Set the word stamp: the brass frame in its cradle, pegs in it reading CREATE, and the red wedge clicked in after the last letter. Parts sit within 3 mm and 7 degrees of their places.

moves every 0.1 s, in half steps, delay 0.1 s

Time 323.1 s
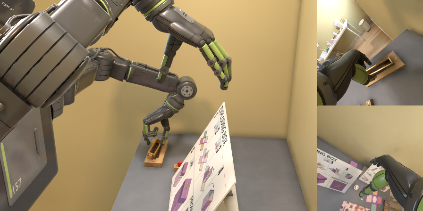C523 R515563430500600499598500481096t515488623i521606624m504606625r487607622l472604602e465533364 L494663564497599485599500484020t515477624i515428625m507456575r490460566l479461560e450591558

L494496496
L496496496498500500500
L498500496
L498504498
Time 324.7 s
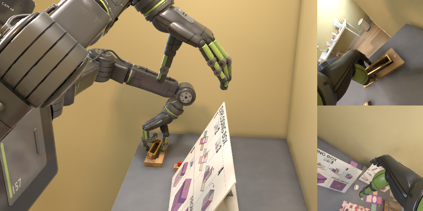C523 R515563430500600499598500481096t515488623i521606624m504606625r487607622l472604602e465533364 L493669563497599483599500483021t515479624i515428626m507456575r490460566l479461560e452591557

L506496496
L508496496
L508498498
L506498498
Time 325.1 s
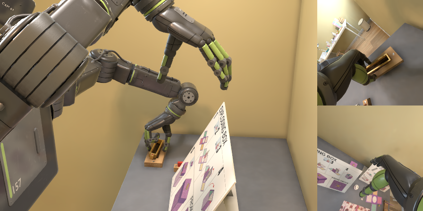C523 R515563430500600499598500481096t515488623i521606624m504606625r487607622l472604602e465533364 L496668562497599484599500484021t515479624i515427626m507456575r490460566l479461560e454592557

L502498498
L500496498
L496496498
L492496498
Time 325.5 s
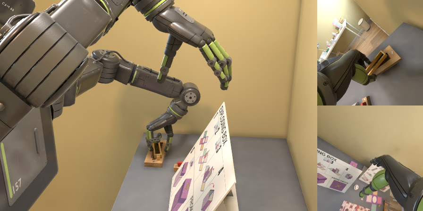C523 R515563430500600499598500481096t515488623i521606624m504606625r487607622l472604602e465533364 L497669562497599484599500483021t515479624i515427626m507456575r490460566l479461560e455592556

L490496500
L494496500
hold
hold
